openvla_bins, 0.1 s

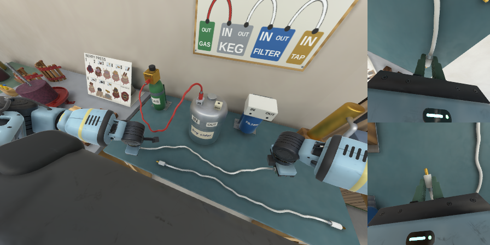R 410 204 535, 36 62 69, -15 77 -62, 17. L -239 125 623, -28 41 87, -15 87 -46, 17. Base. Camera 605, 0 -64 -77

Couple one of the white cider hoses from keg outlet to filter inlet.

122 120 128 129 121 121 0 138 129 117 137 128 119 0 128 128 128
